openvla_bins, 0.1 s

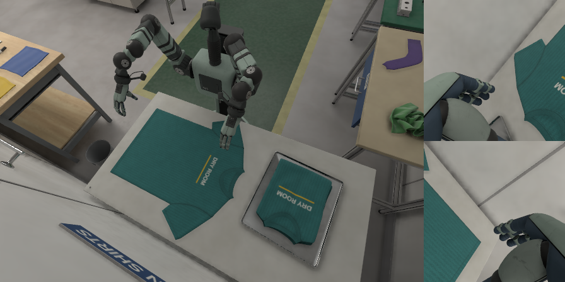R -385 -163 927, 8 46 89, -44 81 -38, 81, tips 13 -10 103, 18 89 104, 3 89 105, -11 90 102. L 64 -19 823, 8 46 89, 44 -81 38, 81, tips 13 10 103, 18 -89 104, 3 -89 105, -11 -90 102. Base. Camera 1859, -8 -46 -89

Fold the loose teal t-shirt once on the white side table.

127 131 130 128 128 128 255 128 130 129 128 126 129 128 126 128 128 126 128 128 131 129 128 128 128 255 128 126 129 128 130 129 128 130 128 128 130 128 128 128 128
